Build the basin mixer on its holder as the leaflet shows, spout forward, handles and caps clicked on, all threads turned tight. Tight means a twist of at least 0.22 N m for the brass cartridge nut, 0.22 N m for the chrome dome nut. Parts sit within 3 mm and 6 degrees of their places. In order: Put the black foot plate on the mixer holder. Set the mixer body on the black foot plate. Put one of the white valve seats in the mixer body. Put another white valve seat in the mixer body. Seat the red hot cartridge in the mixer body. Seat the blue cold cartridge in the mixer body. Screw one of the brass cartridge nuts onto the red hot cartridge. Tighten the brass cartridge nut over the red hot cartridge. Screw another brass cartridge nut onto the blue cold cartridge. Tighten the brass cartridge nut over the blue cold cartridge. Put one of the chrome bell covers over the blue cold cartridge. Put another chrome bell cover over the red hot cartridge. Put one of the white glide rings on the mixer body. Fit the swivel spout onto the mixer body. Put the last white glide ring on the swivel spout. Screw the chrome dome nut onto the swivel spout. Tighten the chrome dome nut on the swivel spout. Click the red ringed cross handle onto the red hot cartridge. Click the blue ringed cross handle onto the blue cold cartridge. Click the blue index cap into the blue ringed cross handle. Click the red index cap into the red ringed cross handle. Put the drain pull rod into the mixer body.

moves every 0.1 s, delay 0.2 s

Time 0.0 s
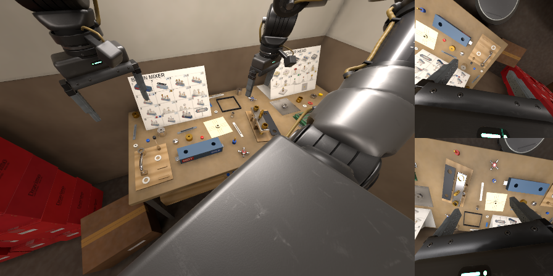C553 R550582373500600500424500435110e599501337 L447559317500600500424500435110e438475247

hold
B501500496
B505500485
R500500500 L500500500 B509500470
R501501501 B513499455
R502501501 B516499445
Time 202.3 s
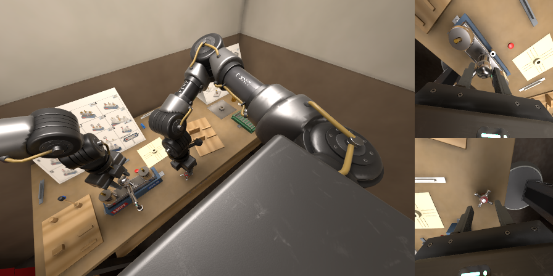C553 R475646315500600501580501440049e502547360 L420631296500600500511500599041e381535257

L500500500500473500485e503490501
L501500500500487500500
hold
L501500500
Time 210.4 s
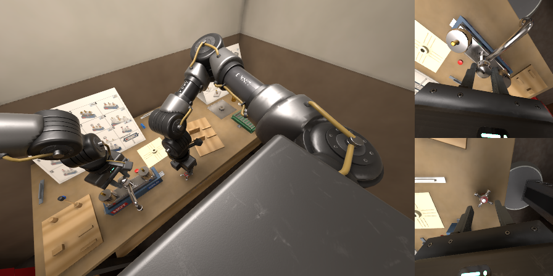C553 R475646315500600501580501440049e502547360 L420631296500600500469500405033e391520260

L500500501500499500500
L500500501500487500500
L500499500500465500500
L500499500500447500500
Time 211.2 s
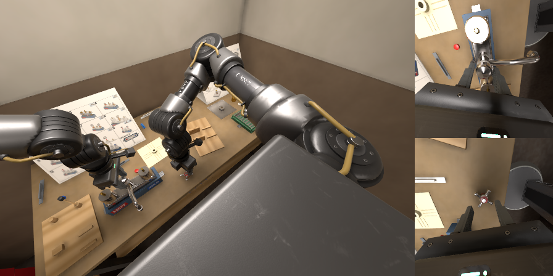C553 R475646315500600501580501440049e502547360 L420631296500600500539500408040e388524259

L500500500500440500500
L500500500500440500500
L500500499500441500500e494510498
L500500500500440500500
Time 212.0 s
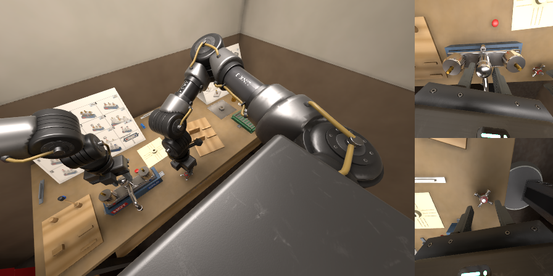C553 R475646315500600501580501440049e502547360 L420632296500600500587500549040e383533257

L500500499500440500500
L500499500500440500500e497508499
L500500500500440500500e501500501
L500500500500446500500e502496501
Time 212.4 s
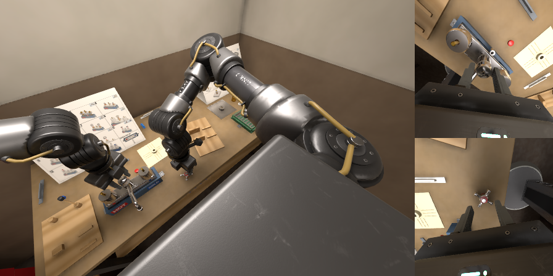C553 R475646315500600501580501440049e502547360 L420631296500600500521500598040e381537257

L500500500500457500500
L500500500500472500486
L500500500500487500500
hold
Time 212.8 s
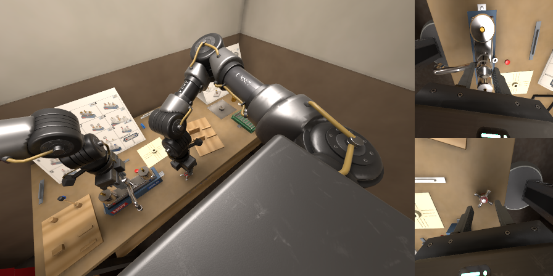C553 R475646315500600501580501440049e502547360 L420631296500600500454500589040e381537257

hold
hold
hold
L500500500500513500490
L500501500500537500500e504493502
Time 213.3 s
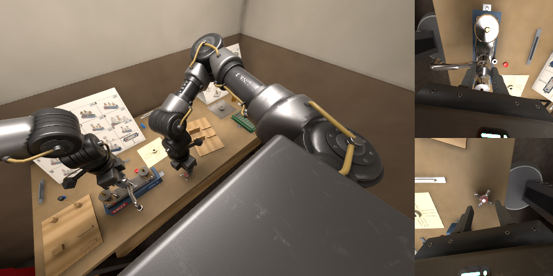C553 R475646315500600501580501440049e502547360 L420631296500600500449500586033e381537257

L500501500500556500500
L500501500500562500500
L500501500500564500500e505489502
L501501500500564500500
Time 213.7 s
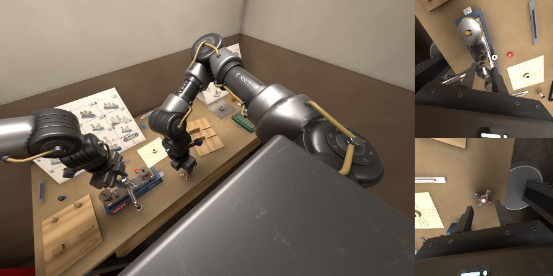C553 R475646315500600501580501440049e502547360 L420631296500600500500500600033e382535257

L500501499500564500500
L500501499500564501500
L500501499500563501500e508487503
L500501499500563500500
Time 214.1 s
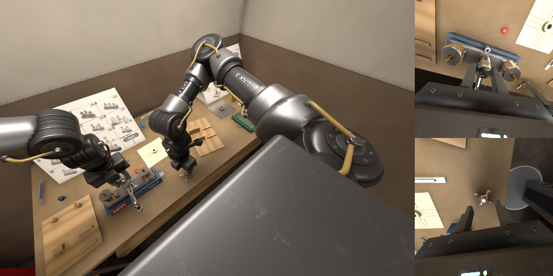C553 R475647315500600501580501440049e502547360 L420632296500600500578500563033e384531258

L500501500500564500500
L500501500500564501500
L500501500500563501500e509490504
L500501500500564500500
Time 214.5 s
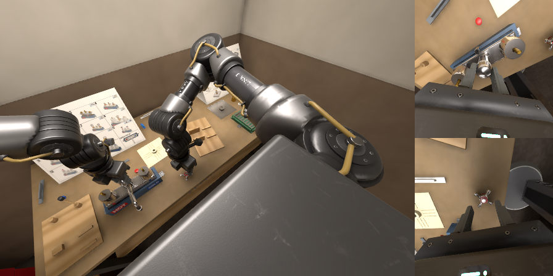C553 R475646315500600501580501440049e502547360 L420632296500600500598500479033e386526259

L500501499500564500500
L500501499500564500500
L500501500500564500500e504496502
L500501500501564500500
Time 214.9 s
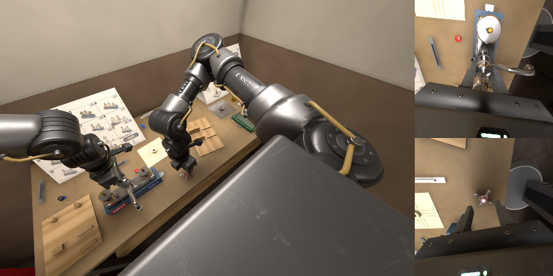C553 R475646315500600501580501440049e502547360 L420632296500600500546500411033e389523259

L500501500501551500500
L500501499500529500500
L501500499500509500490
L500500499500502500490
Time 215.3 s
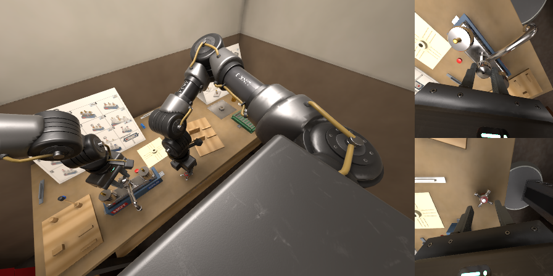C553 R475646315500600501580501440049e502547360 L420632296500600500473500404032e391521260

L500500499500501500490
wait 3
L500500499500509500500
L500500499500516500500
L500500499500515500500
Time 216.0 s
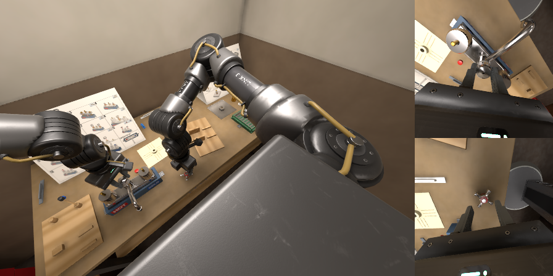C553 R475646315500600501580501440049e502547360 L420632296500600500469500405032e391520260

hold
hold
hold
R500508500
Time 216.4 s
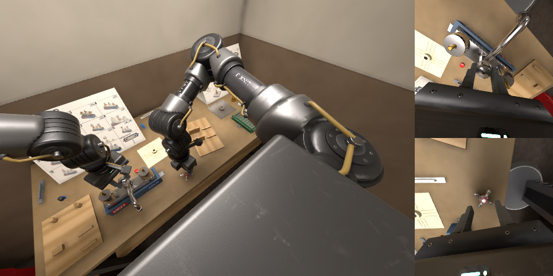C553 R475646315500600501580501440049e502547360 L420632296500600500457500410032e391520260

R500517500499500500500
R500528500e498522499 Le500500500
R500533500
R500528499
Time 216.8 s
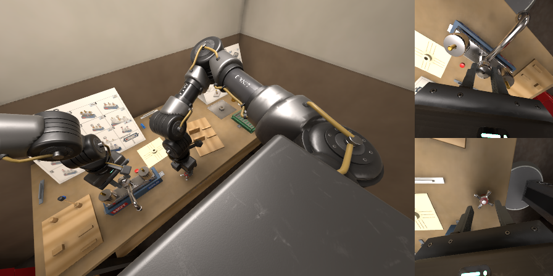C553 R475650315500600500580500440049e502550360 L420632296500600500456500410032e391520260

R500518499
R500508499
hold
R500500500
